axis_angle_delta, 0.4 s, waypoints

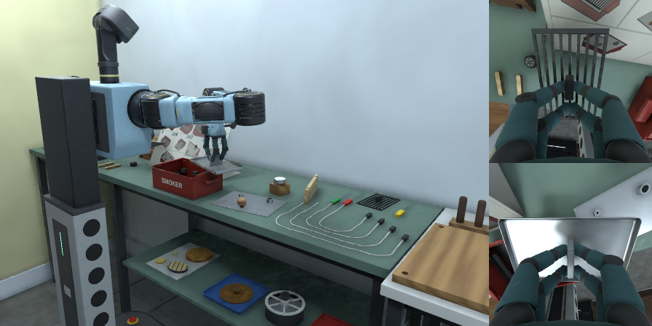R 345 -194 147, 1 -1 -100, -26 -97 1, 3, tips 18 -9 130, 19 10 130, -19 10 130, -19 -9 130. L 348 273 134, 0 1 -100, 20 -98 -1, 5, tips 19 9 130, 19 -12 130, -19 -5 130, -19 5 130. Base. Camera -628 -1204 502, 72 64 -26, 67 -75 1

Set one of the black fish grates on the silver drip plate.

right position: -3.0 12.1 -0.5; rotation: 0.03 0.02 1.00 17.0; gripper: 0.0; thumb: 0.0 2.5 -1.5; index: 0.0 -3.8 -2.9; middle: 0.0 -4.0 -3.3; ring: 0.0 4.0 -3.3
left position: -1.4 -7.1 0.5; rotation: -0.07 0.01 -1.00 9.4; gripper: 0.0; thumb: 0.0 -2.3 -1.4; index: 0.0 3.5 -2.4; middle: 0.0 3.2 -2.5; ring: 0.0 -3.2 -2.5
base: 0.0 0.0 0.0
